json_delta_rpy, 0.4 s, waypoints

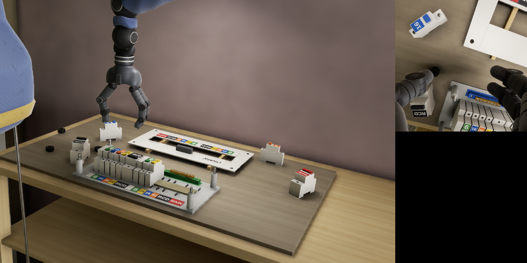R 696 -65 125, -1 -1 -100, 17 -98 0, 90, tips 0 -57 177, 15 56 178, -15 56 178. Base. Camera -533 -772 598, 89 32 -33, 37 -93 8

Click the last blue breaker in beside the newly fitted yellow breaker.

{"arm": {"position": {"x": 57.8, "y": 75.9, "z": -1.9}, "rotation": {"roll": 0.2, "pitch": -0.5, "yaw": 34.4}, "thumb": {"thumb_x": 0.0, "thumb_y": 0.1, "thumb_z": -0.1}, "index": {"index_x": 0.0, "index_y": -0.9, "index_z": 0.0}, "middle": {"middle_x": 0.0, "middle_y": -0.4, "middle_z": 0.0}}}
